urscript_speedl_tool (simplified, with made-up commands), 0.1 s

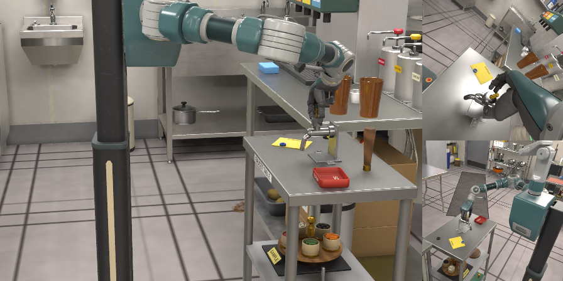R 314 522 1923, -1 100 0, -13 0 99, 40, tips 15 19 124, 24 74 125, 6 74 125, -10 40 66, -21 39 59. Base. Camera 652, 0 30 96, 100 -1 0

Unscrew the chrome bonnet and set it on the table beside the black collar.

speedl(in_tool([0.005, 0.001, 0.004, 0.00, -0.06, -0.15]), a=5)
rq_move(154)
set_thumb([0.001, 0.019, 0.000])
set_index([0.000, -0.014, 0.000])
set_middle([0.010, -0.014, 0.001])
set_ring([0.000, 0.000, 0.000])
set_little([0.000, 0.000, 0.000])
set_base([0.000, 0.000, 0.00])
